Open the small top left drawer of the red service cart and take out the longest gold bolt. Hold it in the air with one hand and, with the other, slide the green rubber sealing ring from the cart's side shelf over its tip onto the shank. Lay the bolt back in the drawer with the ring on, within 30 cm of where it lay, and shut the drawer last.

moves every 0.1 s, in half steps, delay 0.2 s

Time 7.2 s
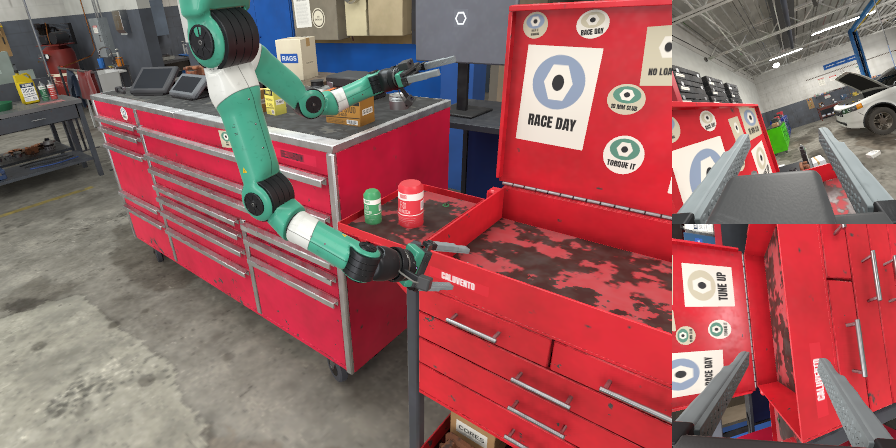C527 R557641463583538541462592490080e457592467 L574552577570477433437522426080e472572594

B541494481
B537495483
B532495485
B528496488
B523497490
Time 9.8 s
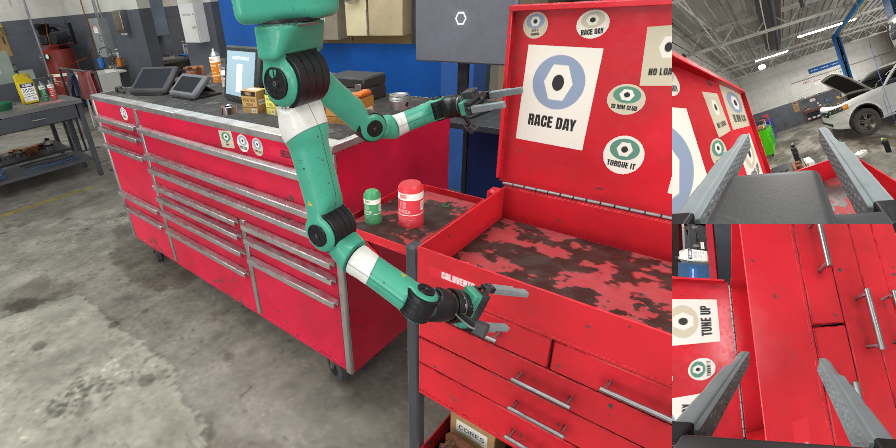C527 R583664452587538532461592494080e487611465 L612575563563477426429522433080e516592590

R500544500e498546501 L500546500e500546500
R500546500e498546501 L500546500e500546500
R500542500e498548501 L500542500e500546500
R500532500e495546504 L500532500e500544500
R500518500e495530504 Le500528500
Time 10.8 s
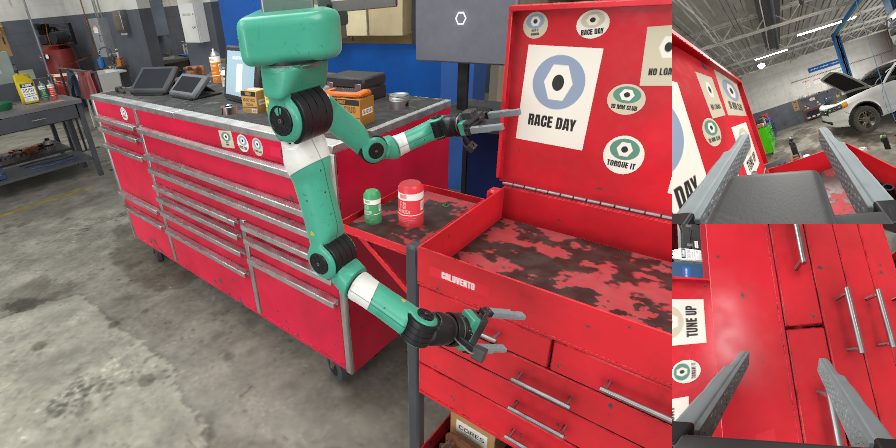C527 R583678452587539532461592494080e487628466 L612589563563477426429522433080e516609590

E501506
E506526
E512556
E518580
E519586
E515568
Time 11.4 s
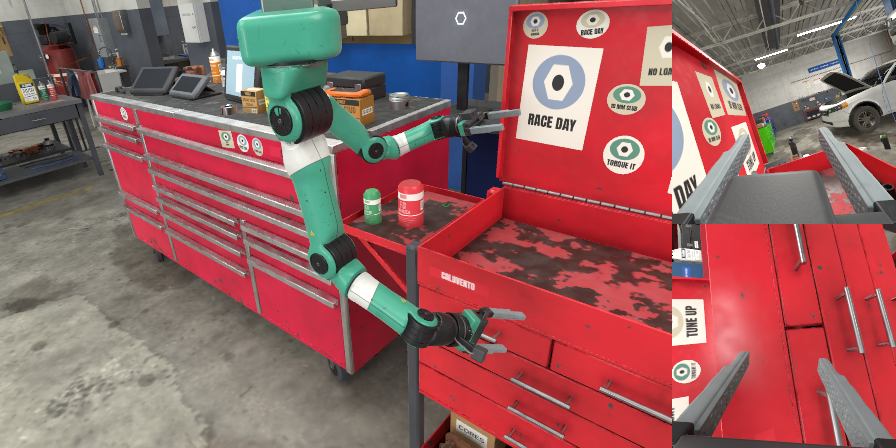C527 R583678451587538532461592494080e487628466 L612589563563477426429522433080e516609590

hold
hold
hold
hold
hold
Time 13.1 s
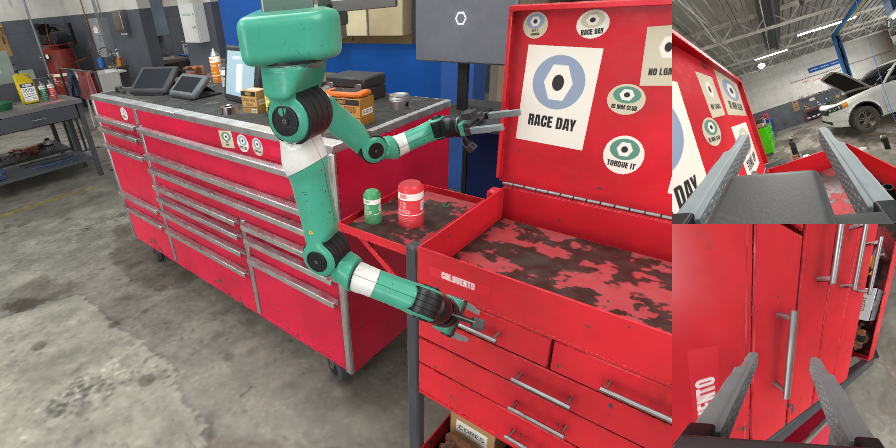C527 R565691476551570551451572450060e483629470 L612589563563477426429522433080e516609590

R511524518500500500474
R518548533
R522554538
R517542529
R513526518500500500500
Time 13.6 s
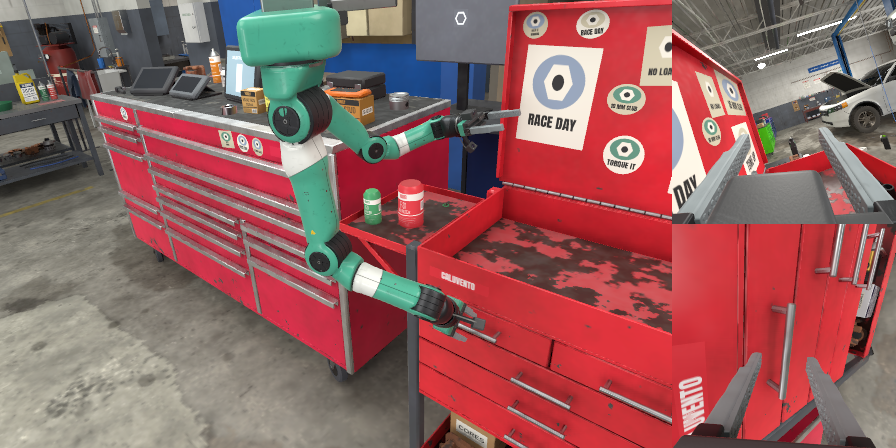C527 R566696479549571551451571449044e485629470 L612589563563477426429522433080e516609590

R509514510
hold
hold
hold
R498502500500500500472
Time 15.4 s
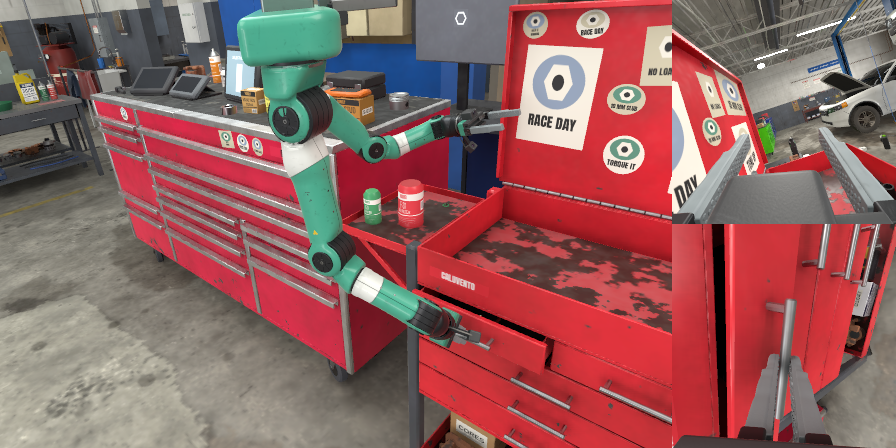C527 R562702476549570552452571449011e486629469 L612589563563477426429522433080e516609590

R421502412
R421502412
R421502412
R421502412
R421502414
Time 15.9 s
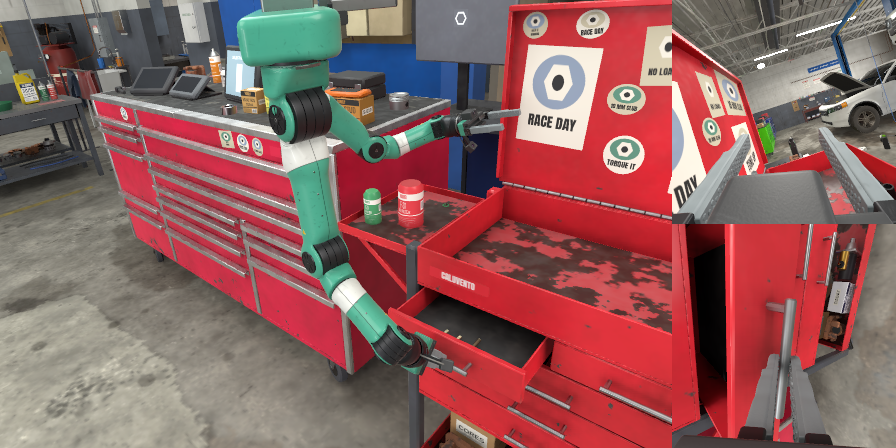C527 R543702457549570552452572450011e483629467 L612589563563477426429522433080e516609590

R424502418
R432502426
R442502438
R463500460
hold
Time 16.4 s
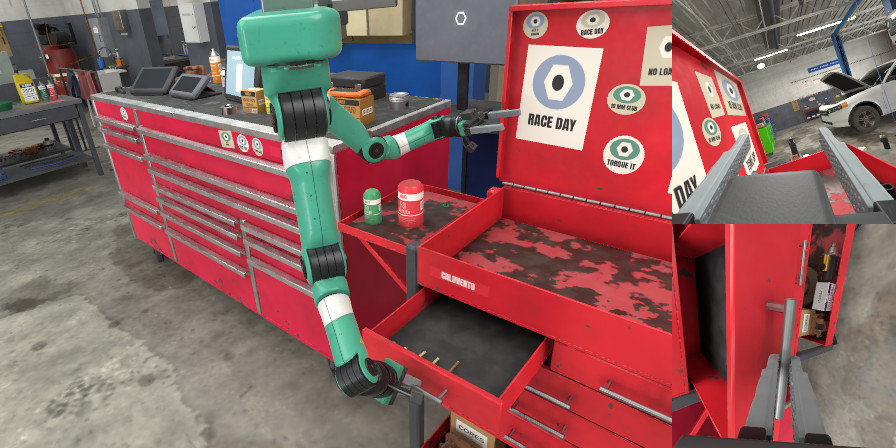C527 R526702438550569552452572450011e482627456 L612589563563477426429522433080e516609590

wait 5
R501502498
hold
hold
hold
R501498496500500500522 L505552505528500514486
R499494494 L508604515554502528471
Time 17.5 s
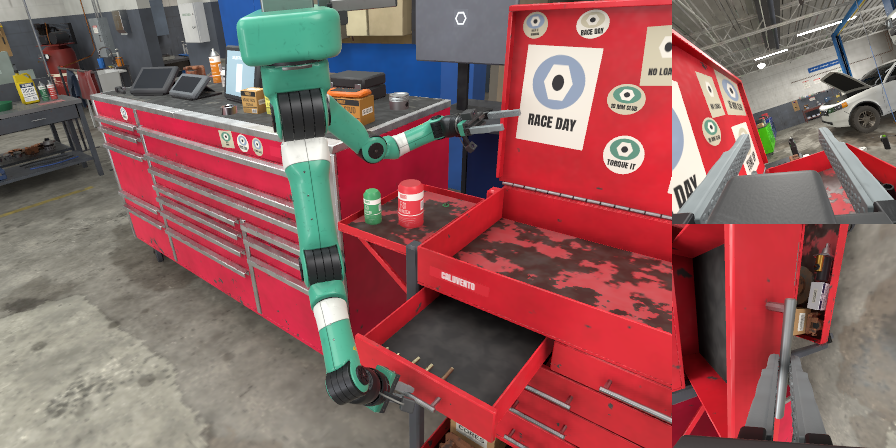C527 R523702435549570552451571449011e482626452 L612589563563477426429522433080e516609590

R492482483498498500500 L503638536569500539500
R489470470494494499500 L495642557566496543490
R494462458483484496500 L484640578559490547500
R508458447469472491500 L474632589549488550500
R530454439456460488500 L462624596541484550500
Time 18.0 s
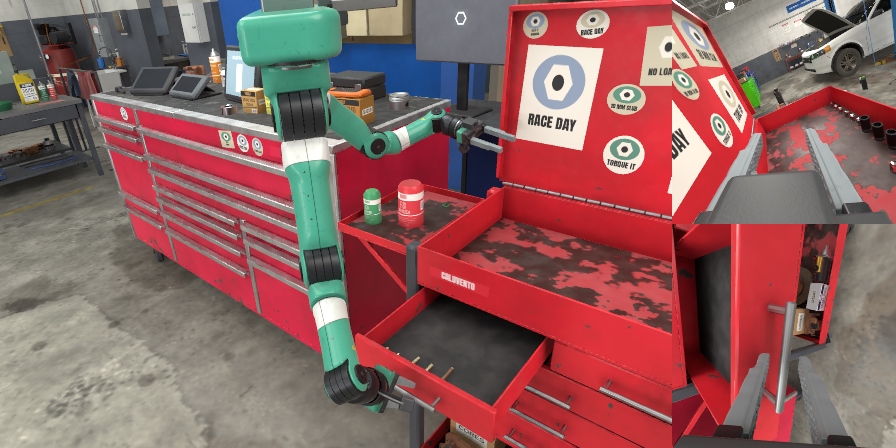C527 R522699432549571551452570447033e481626451 L612612569563519425424531443050e517607594

R551452438447452486500 L450618599537484549500
R564448443442448483500 L438612600532482548500
R572442449442446481500 L430604602530480548500
R577436461444446481500 L422596601529478551500
R578434473446444480500 L414586603529476551500
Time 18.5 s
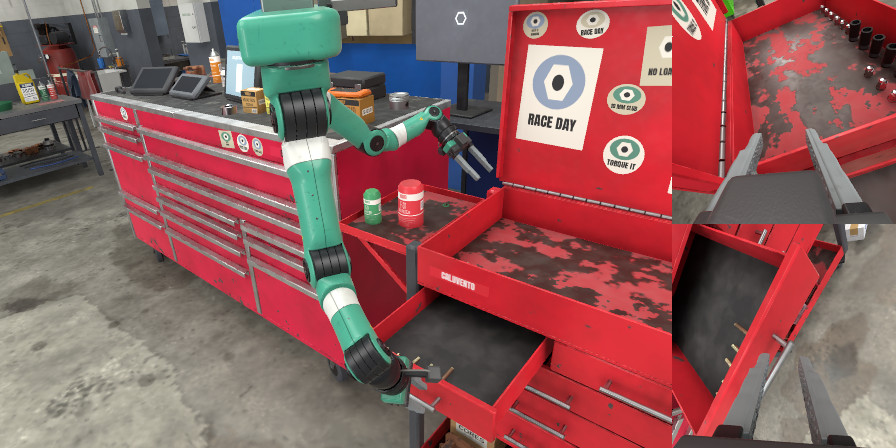C527 R529688418541583537481548414033e485625450 L603641592554565446420519442050e516606598

R565450503453442483500 L406576603527476551500
R544474537462440489500 L404566598524476548500
R511508578473434498500 L433542564516484533500
R483532605481430505500 L470518528
R457546620485426508500
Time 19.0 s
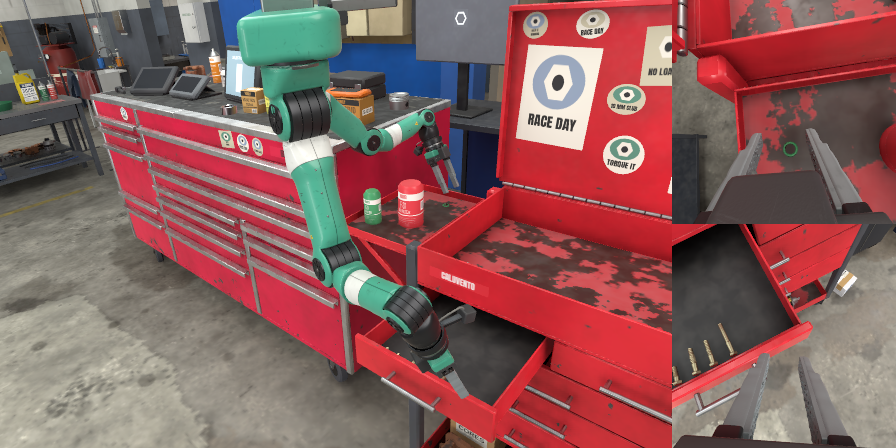C527 R545675415539590519529508405033e490625453 L582661616530591472429502430050e513607602

R448546616488428509500
R459530578494452508500
R481512533499478504500
R497502505
hold
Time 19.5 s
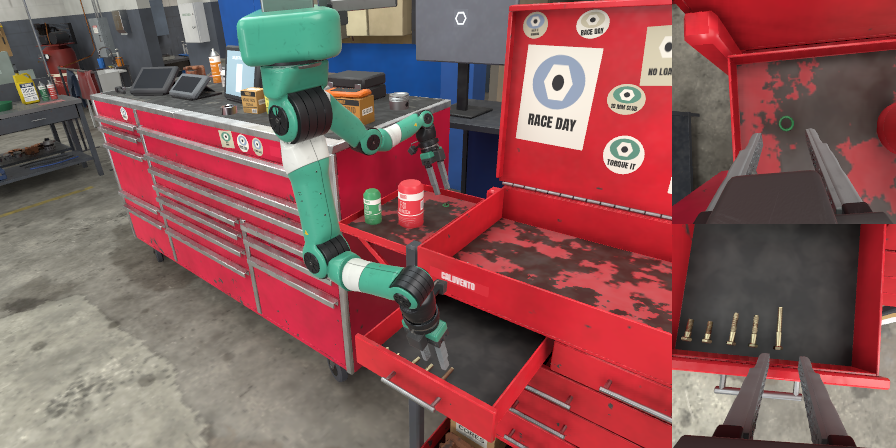C527 R537684440522595524575500434033e483629467 L578663620525594476431500428050e513607602

hold
hold
R511530512500502498492 L507516494502504500493
R522562521500504498500 L511532487502510501485
R525582525500506498500 L513538485502512501500
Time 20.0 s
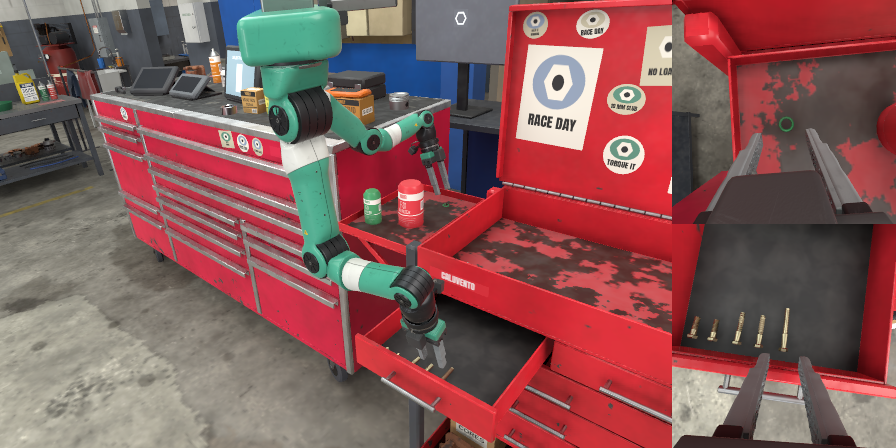C527 R537684441521594525576501435033e483629467 L578663619525594476431500428050e513607602

R521580520 L511536485502510501500
R512572516 L507532488502506501500
R507562511 L504528491502506501500
R503548505 L501524496
R500534502498500500500 L500520498
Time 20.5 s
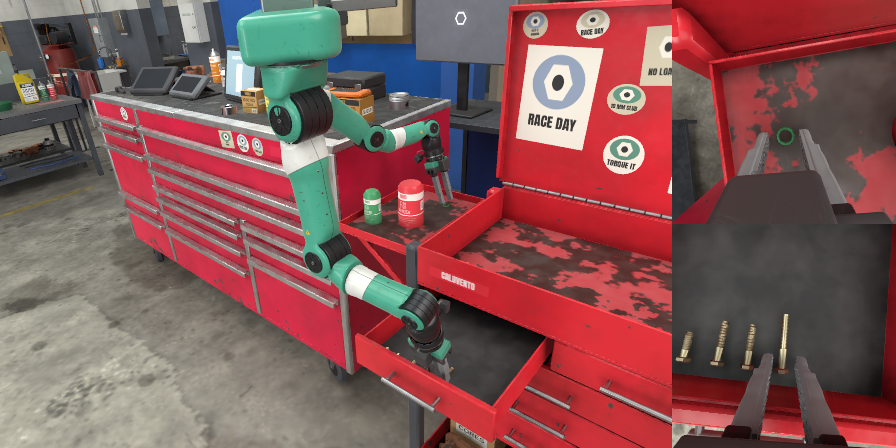C527 R542702446522594525574500433025e484629468 L581672616522595476425500434035e516604602

R500518500 L500512500
R500508500
hold
hold
R500504500500500500474 L500504500500500500483
hold
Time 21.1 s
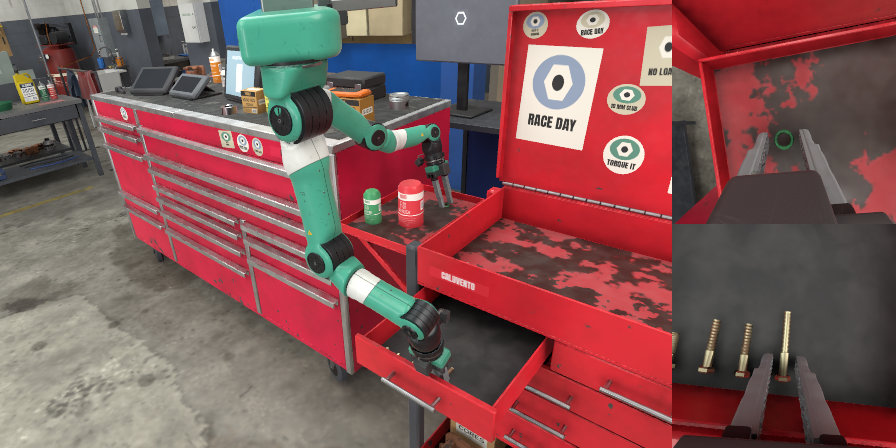C527 R542708446522595524575500433026e485628467 L581675616521595476424500435035e517603602

hold
hold
hold
L500504500500500498494
hold
hold
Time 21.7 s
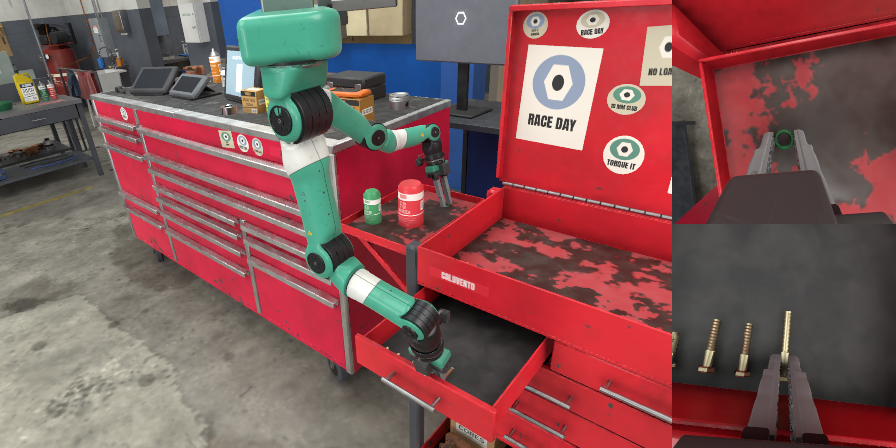C527 R542708446522594524575500433008e485628467 L581675616521595476424500435023e517603602

R507466504 L502474500
R515428513500500498500 L507444494
R529398526504498493500 L517420477495502497500
R537396542511496487500 L528418454488504493500
R553398563521492478500 L544422426481506488500
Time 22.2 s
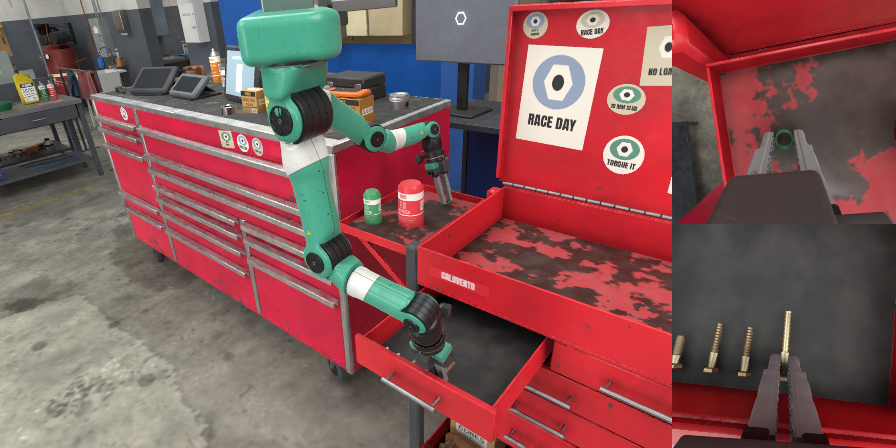C527 R543702447522595524574499433008e484629468 L581670616522595476424501435022e516604601

R566400583529488468500 L554426402476510485500
R571398596536486460500 L557426387472512486500
R566394601539484458500 L551424380470512487500
R554386602541482457500 L544422376468512487500
R543380601543480458500 L537422376468514487500
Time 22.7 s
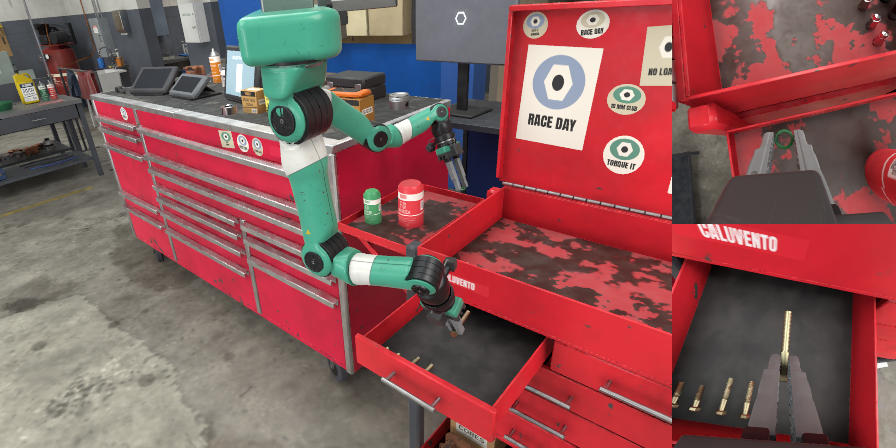C527 R556678462538584540578494438008e483629470 L591652598528588462421499439022e520603597

R530372598543478458500 L529418375468516487500
R520376590540478461500 L519416376469518489500
R508412560529484474500 L506422373468520494500
L495432371468522497500
L480454369470524503500
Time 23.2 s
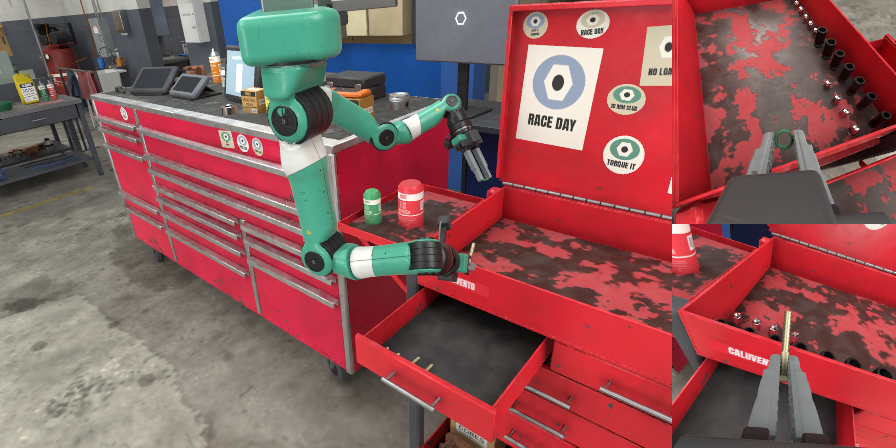C527 R566650485552551569584486447008e482629470 L599633569530573438414493450022e525600591

L463474367474526511500
R500500500500500498500 L449494366477528516500
L439506369478528518500
L429510371478528520500
L424510376480528521500
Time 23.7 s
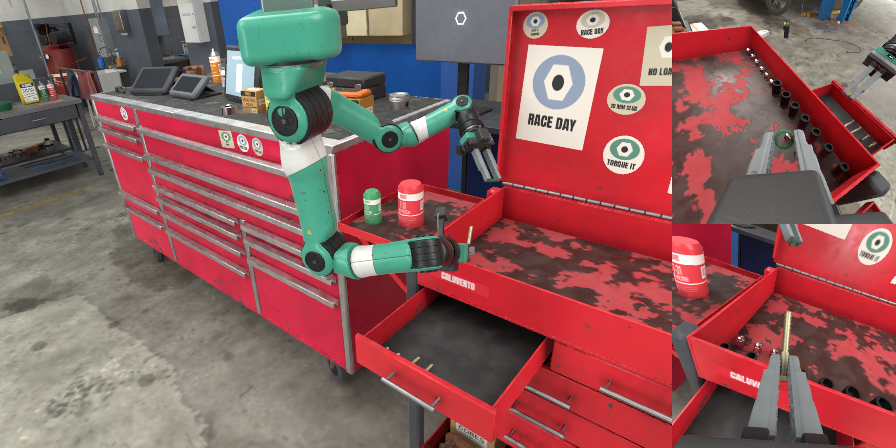C527 R566645488552544574585485449008e483629470 L594623537513558420407479470022e528599581

L425512387484526520500
L430520398486522518500
L444530415490516511500
L459538432495508505500
L478528460
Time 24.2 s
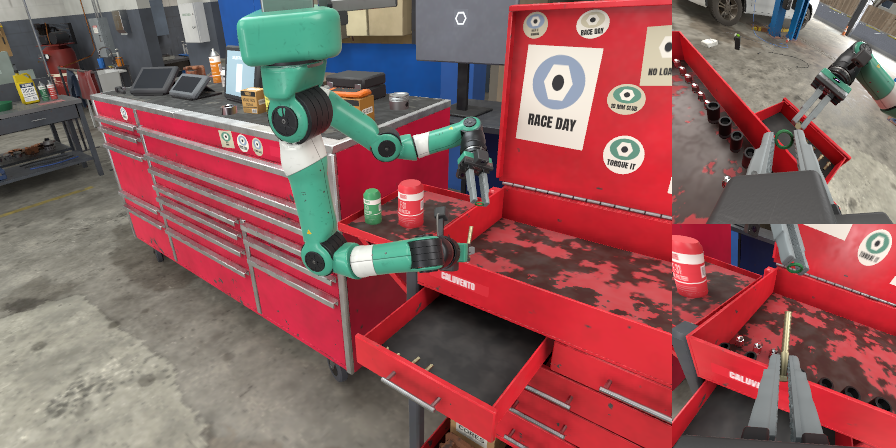C527 R566645488552544574585484450008e482629470 L577626509487545412408462494022e526602569

L490514484
L500502498500500500500
hold
hold
hold
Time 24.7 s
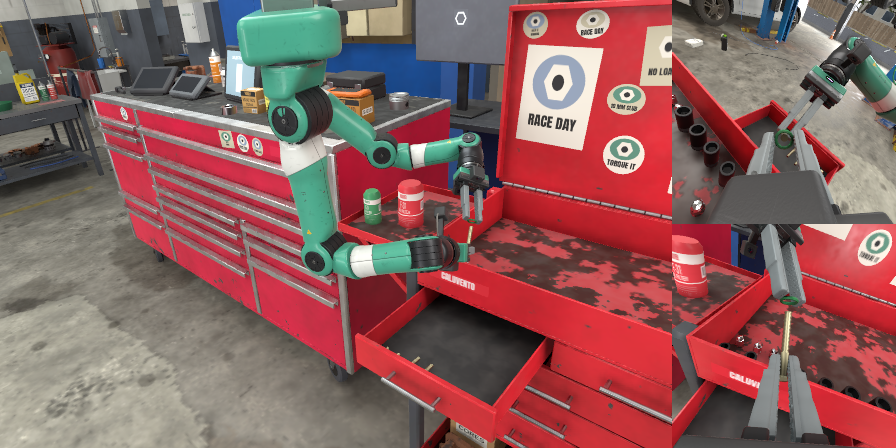C527 R566645488552544574585484450008e482629470 L571631500482543412409459498022e523604565

hold
hold
R498500500
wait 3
L497506497
L494512491
L492518485
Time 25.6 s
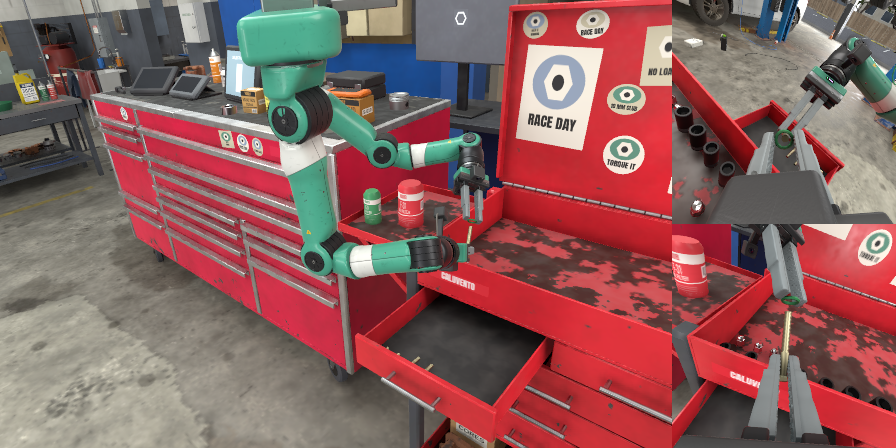C527 R566645488552544574585484450008e482629471 L571631500482543412409459499022e524604565

L492516485
L492516483
L491518482
L492522477
L490524476
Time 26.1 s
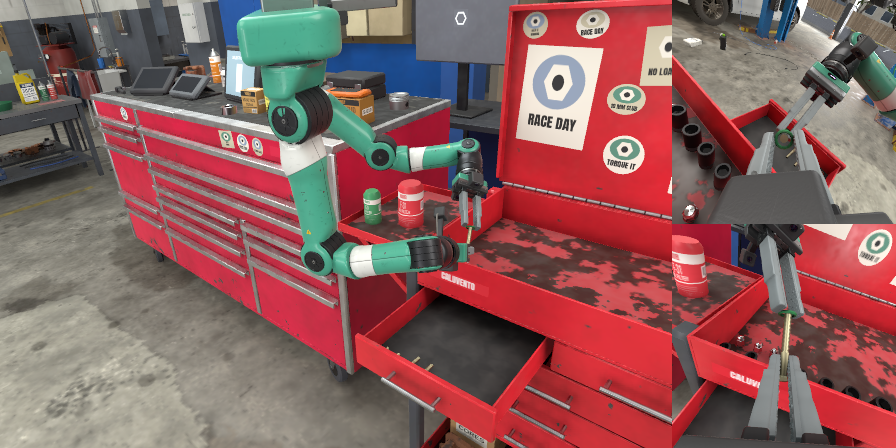C527 R566645488552544574585484450008e482629471 L569635497482543412409459499022e522605563

L490524476
L490524478
L494516485
hold
hold
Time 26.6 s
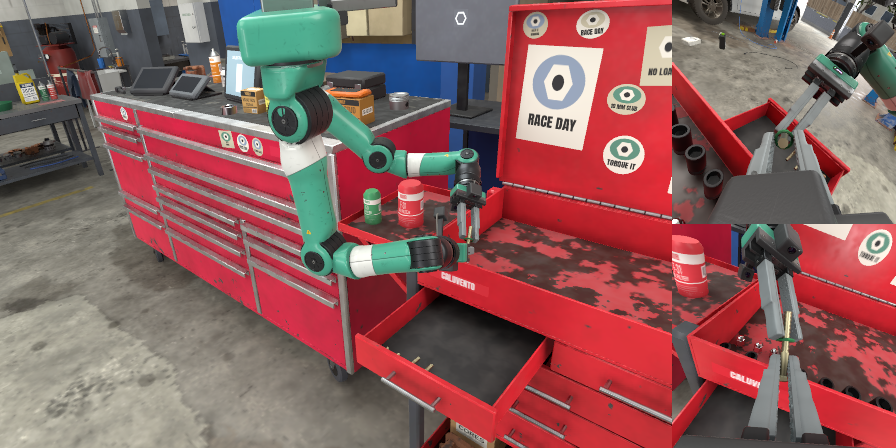C527 R566645488552544574585484450008e482629471 L567640492482543412409459499022e521606561

L500500500
hold
L500500500500500500520
hold
hold
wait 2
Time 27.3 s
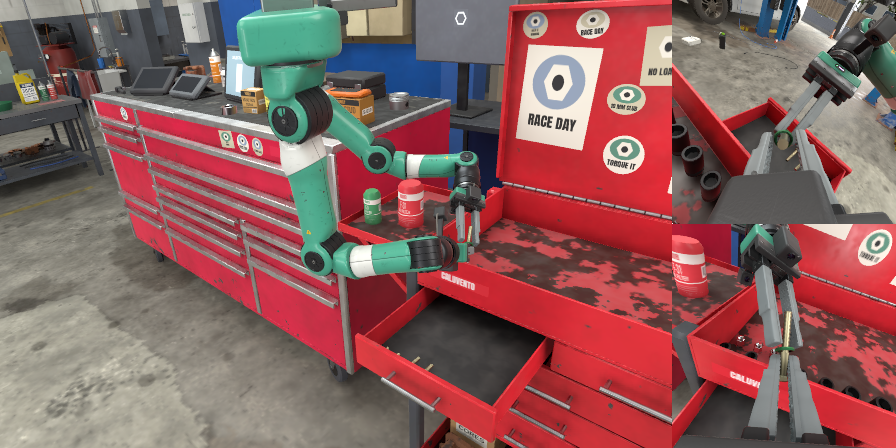C527 R566645488552544574585484450008e482629471 L567641491482543412409459499034e521606560

hold
L500496502
L504492507
R500502498 L509482520
R499506494 L514468534
R494516485499502502500 L520460547
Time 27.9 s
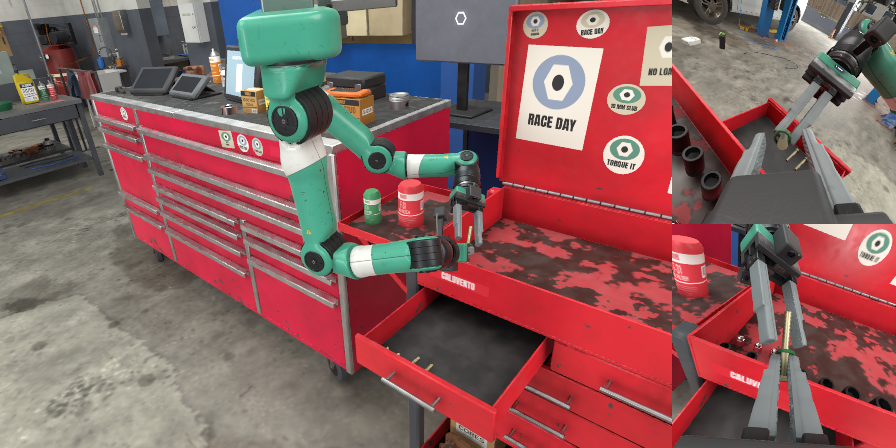C527 R566645488552544574585484450008e482629471 L567640491482543412409459499042e521606561

R491534473495502505500 L526462557502496501500
R488558458487506514500 L533472568507492502506
R484584444477510524500 L537484577511488503500
R477602431469516534500 L541496585514484505512
R468614421463518542500 L540504589516482506500
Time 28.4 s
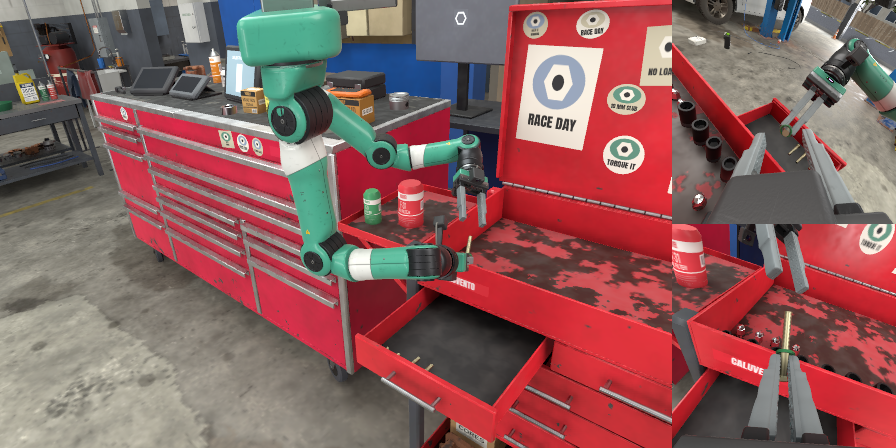C527 R564651484551548571585486449008e482629470 L572633503484545412409459495042e523605566

R455614410458520545500 L538508589516480508505
R445608402456520546500 L536506590516478508500
R441598403457518543500 L533506593516478508505
R441590409461516541500 L530506596516478506500
R451586426469512532500 L528506596516478508506
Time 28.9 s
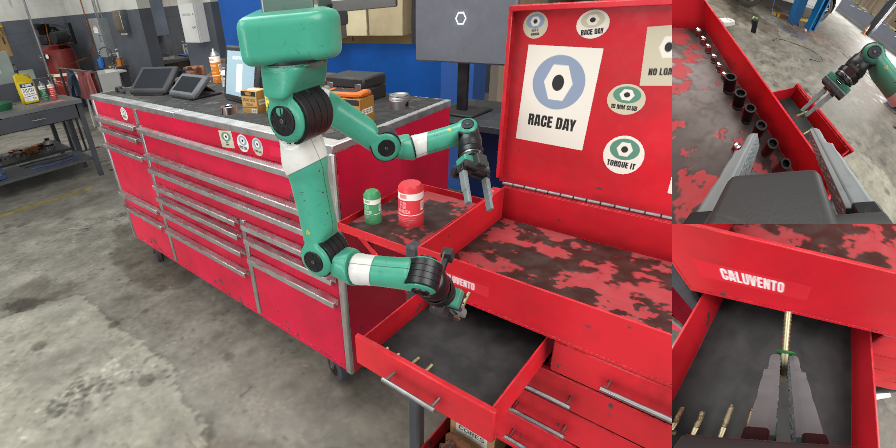C527 R556677465539580546580496440008e483629470 L582633524495555416413456477059e526602575

R460586446480508519500 L521504596516476508500
R473582467488504509500 L517504576512482507500
R481572482 L507504544507490504500
R489556490 L503502514
R494540493
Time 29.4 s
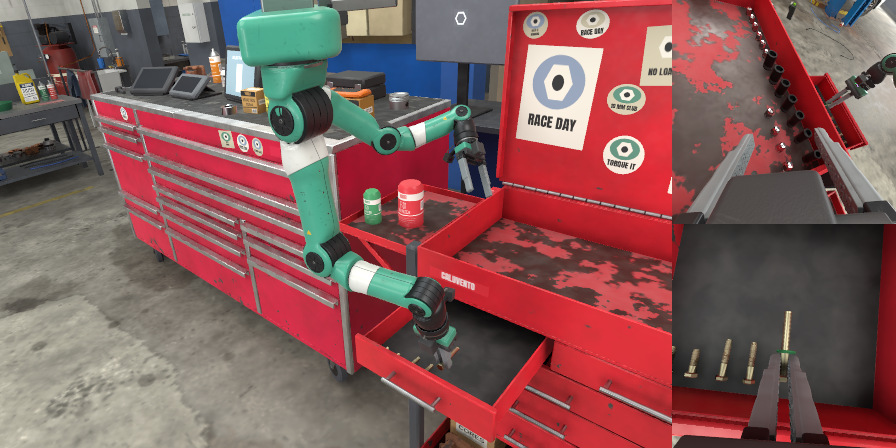C527 R545698449522594526574501433008e484629469 L588634546506564424422455456070e526600583

R497526497
R498512499
hold
hold
hold
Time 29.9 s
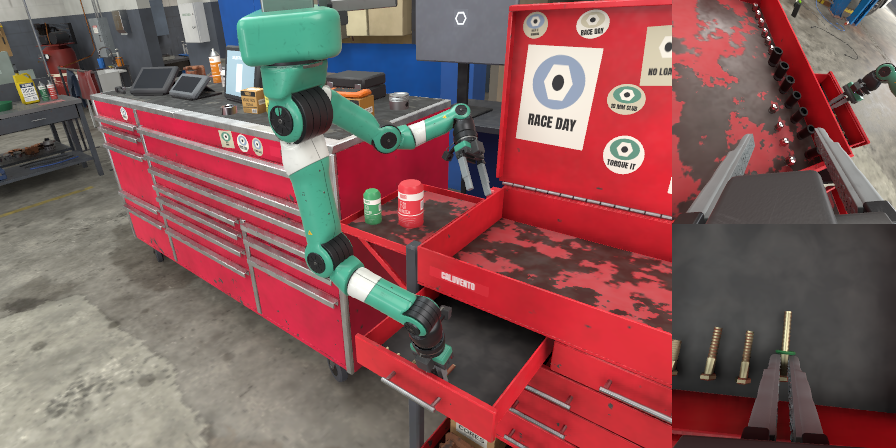C527 R543707448522595524574500433008e485629468 L588634547506566425423455455070e527600584

R502500500500500500517
R501496498
R499482494
R496462491
R490434486
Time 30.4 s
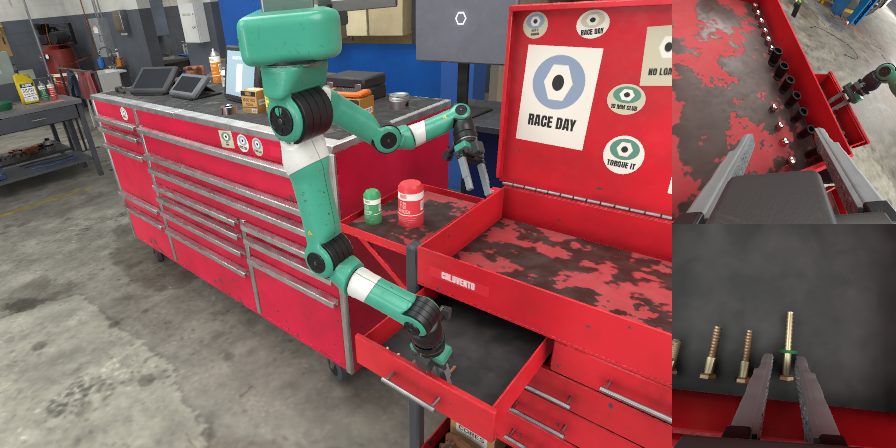C527 R543706447522595524574500433025e485629468 L588634547506566425423455455070e527600584

R490410478504500499494
R498402467511500493500
R511410454519500483487
R524434430526506473500
R526458405533516465500
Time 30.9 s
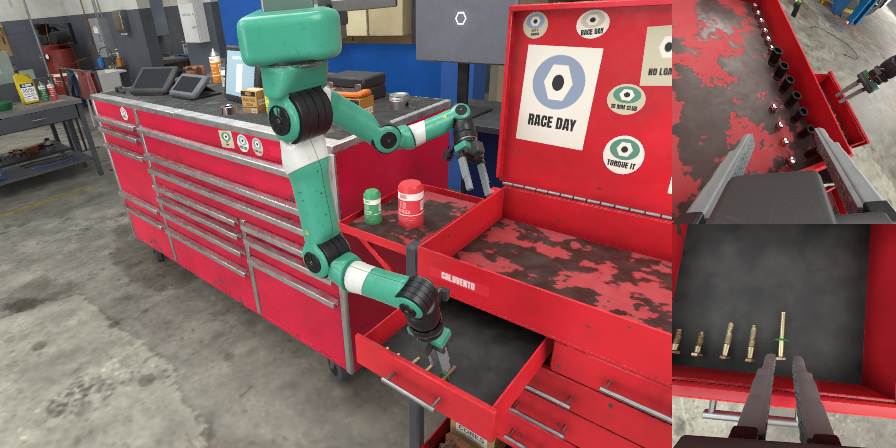C527 R542689442525593527574500433012e483629468 L588634547506565425423455455070e527600584

R510486388533528465500
R487508390528536471500
R477538415520532479500
R479560441511524487495
R487576472505514495500
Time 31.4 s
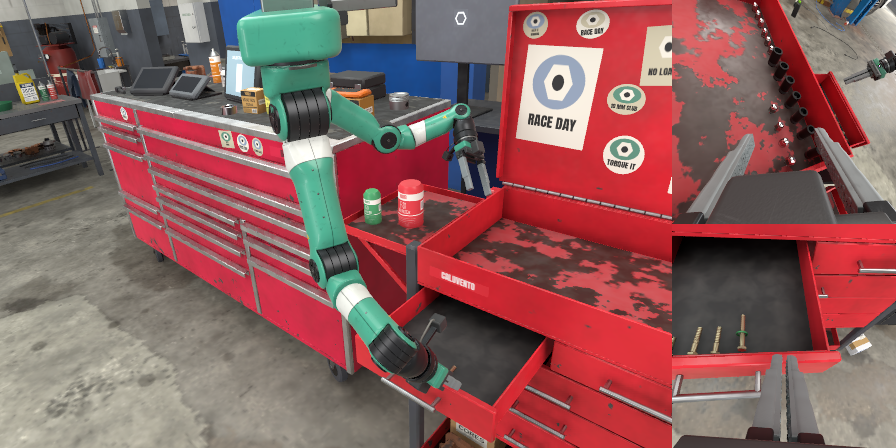C527 R544683420554574540560500420004e488625450 L588634547506565425423455455070e527600584

R493576489
R496554501
hold
hold
hold
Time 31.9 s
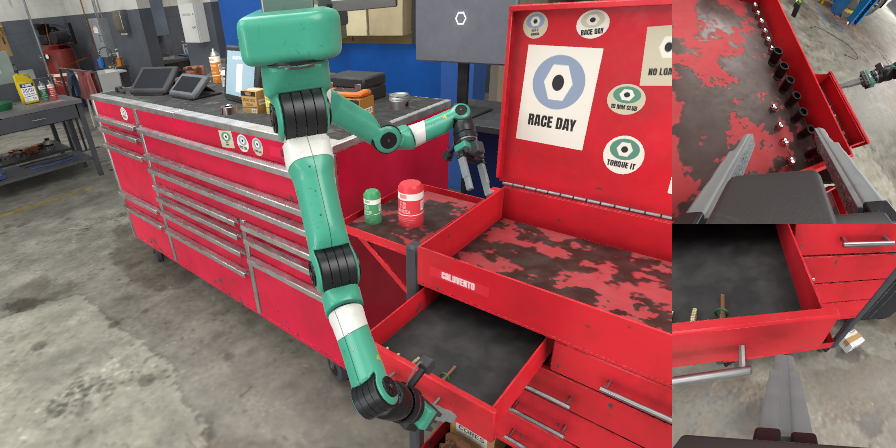C527 R541697414560570538553500415000e489619437 L588634547506565425423455455070e527600584

hold
hold
hold
R514500517
R531500534
R543500549
